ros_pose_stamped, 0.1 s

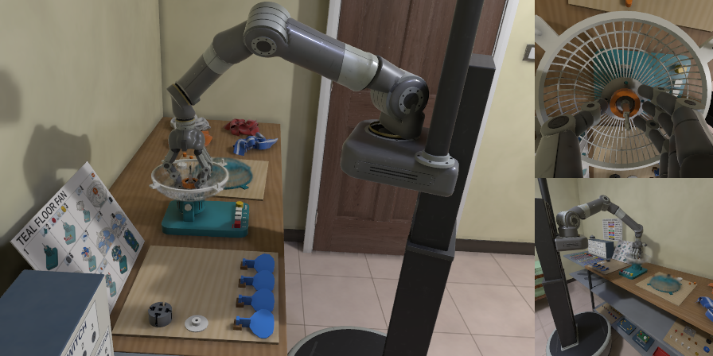R 660 63 161, -4 -4 -100, -91 -40 5, 58, tips 0 -39 176, 30 31 177, 0 42 179, -30 29 177. Base. Camera -50 1240 805, 32 -85 -42, -93 -37 6
pose: {position: {x: 0.6597, y: 0.0630, z: 0.1612}, orientation: {x: 0.837, y: -0.547, z: -0.005, w: 0.026}}
gripper: {position: 0.0583}
thumb: {thumb_x: 0.0000, thumb_y: -0.0394, thumb_z: 0.1759}
index: {index_x: 0.0303, index_y: 0.0311, index_z: 0.1772}
middle: {middle_x: 0.0000, middle_y: 0.0422, middle_z: 0.1788}
ring: {ring_x: -0.0303, ring_y: 0.0289, ring_z: 0.1769}
base: {forward: 0.0000, left: 0.0000, turn_left: 0.000}

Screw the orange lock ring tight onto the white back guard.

pose: {position: {x: 0.6584, y: 0.0634, z: 0.1615}, orientation: {x: 0.943, y: -0.331, z: 0.001, w: 0.027}}
gripper: {position: 0.0601}
thumb: {thumb_x: 0.0000, thumb_y: -0.0423, thumb_z: 0.1758}
index: {index_x: 0.0303, index_y: 0.0391, index_z: 0.1776}
middle: {middle_x: 0.0000, middle_y: 0.0409, middle_z: 0.1783}
ring: {ring_x: -0.0303, ring_y: 0.0371, ring_z: 0.1774}
base: {forward: 0.0002, left: 0.0000, turn_left: 0.000}
